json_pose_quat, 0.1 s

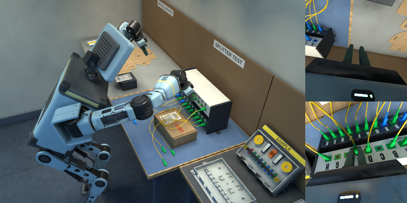R 706 28 166, 46 18 -87, -34 94 1, 11. L 448 417 275, 37 11 -92, -29 96 0, 19. Base. Camera 391 -1278 1149, 5 79 -61, 100 -6 0
{"right": {"position": [0.706, 0.028, 0.166], "rotation": [0.252, -0.164, 0.953, 0.050], "gripper": 0.011}, "left": {"position": [0.448, 0.417, 0.275], "rotation": [0.196, -0.145, 0.969, 0.027], "gripper": 0.019}, "base": [0.000, 0.000, 0.000]}

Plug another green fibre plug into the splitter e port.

{"right": {"position": [0.714, 0.029, 0.167], "rotation": [0.254, -0.163, 0.952, 0.050], "gripper": 0.000}}
